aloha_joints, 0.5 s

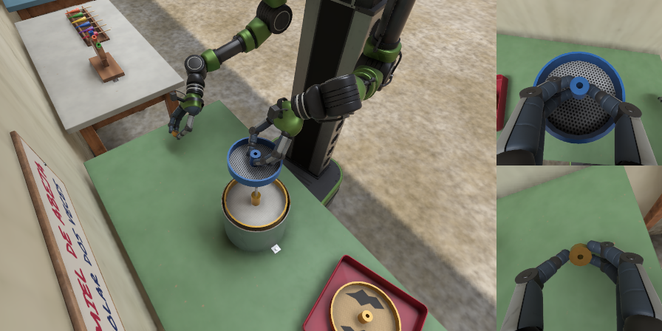R joints 17 -17 96 69 -56 42, 502 -231 69, 73 -2 -69, -21 -96 -19, 24, tips 0 -21 146, 12 20 147, -12 20 146. L joints 7 -9 127 52 -86 66, 528 156 282, 73 -15 -67, -19 -98 1, 17, tips 0 18 145, 12 -16 147, -12 -16 147. Torso joints 699. Base. Camera 872 429 840, -45 -39 -81, -66 75 0
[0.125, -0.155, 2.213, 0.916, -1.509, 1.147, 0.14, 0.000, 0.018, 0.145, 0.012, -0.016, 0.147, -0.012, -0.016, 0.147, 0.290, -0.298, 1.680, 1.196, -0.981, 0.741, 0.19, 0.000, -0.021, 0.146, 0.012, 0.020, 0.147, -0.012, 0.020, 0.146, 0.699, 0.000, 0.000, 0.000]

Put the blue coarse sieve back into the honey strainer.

[0.182, -0.104, 2.107, 0.923, -1.482, 1.090, 0.02, 0.000, 0.008, 0.142, 0.012, -0.009, 0.145, -0.012, -0.006, 0.144, 0.291, -0.300, 1.681, 1.197, -0.981, 0.741, 0.07, 0.000, -0.012, 0.143, 0.012, 0.010, 0.144, -0.012, 0.015, 0.145, 0.699, 0.000, 0.000, 0.000]
